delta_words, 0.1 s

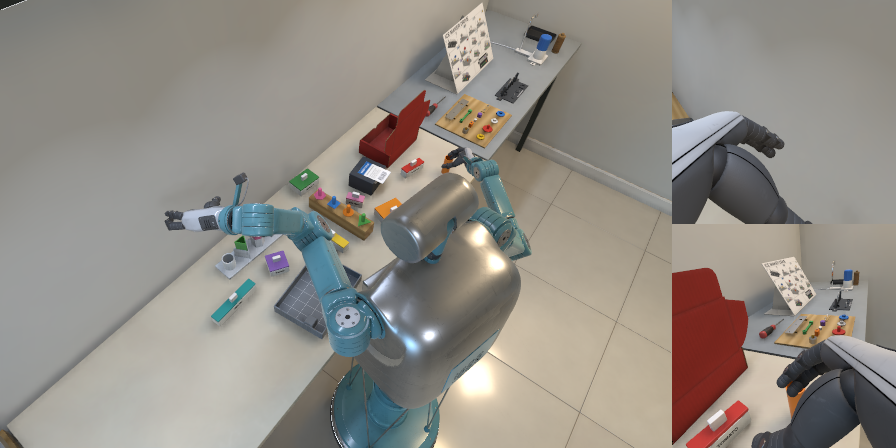R 476 1217 1264, -63 67 39, 52 -1 85, 53, tips 15 13 124, 21 81 125, 4 81 125. L -315 837 687, -40 53 75, 88 0 47, 96, tips 15 12 123, 21 -106 124, 4 -106 125. Base. Camera 1381, 3 79 61, 100 -3 0

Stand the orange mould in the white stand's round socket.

R right 52 down 11 away 20 cw 8 close 1t500500500i500500500m500500500 L right 0 B500500500
